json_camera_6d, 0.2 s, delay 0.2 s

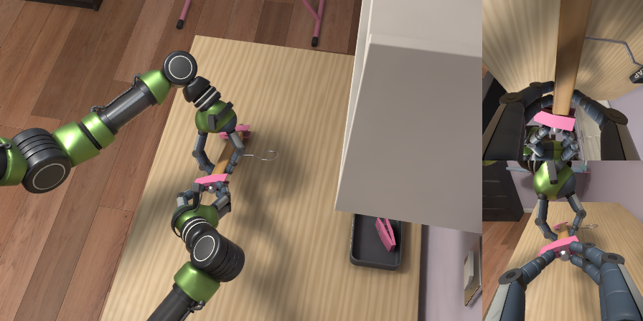R -66 63 1345, 20 -46 86, 98 7 -19, 21, tips 0 -20 145, 12 19 147, -12 19 147. L -46 16 1421, 7 94 34, 98 -1 -19, 22, tips 0 20 145, 12 -18 146, -12 -19 146. Base. Camera 1308, -1 -57 -82
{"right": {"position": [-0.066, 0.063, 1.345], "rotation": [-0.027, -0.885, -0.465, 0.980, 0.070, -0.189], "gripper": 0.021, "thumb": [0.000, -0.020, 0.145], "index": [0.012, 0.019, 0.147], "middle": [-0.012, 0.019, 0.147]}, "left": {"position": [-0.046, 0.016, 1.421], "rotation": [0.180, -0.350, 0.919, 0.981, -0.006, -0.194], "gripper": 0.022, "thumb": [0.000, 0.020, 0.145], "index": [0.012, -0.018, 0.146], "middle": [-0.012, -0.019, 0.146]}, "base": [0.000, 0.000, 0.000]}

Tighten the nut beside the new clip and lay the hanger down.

{"right": {"position": [-0.066, 0.066, 1.346], "rotation": [-0.850, -0.520, -0.084, 0.491, -0.726, -0.482], "gripper": 0.021, "thumb": [0.000, -0.019, 0.145], "index": [0.012, 0.018, 0.147], "middle": [-0.012, 0.018, 0.147]}, "left": {"position": [-0.047, 0.016, 1.421], "rotation": [0.180, -0.349, 0.920, 0.981, -0.006, -0.194], "gripper": 0.007, "thumb": [0.000, 0.000, 0.136], "index": [0.012, 0.000, 0.138], "middle": [-0.012, -0.002, 0.139]}, "base": [0.000, 0.000, 0.000]}
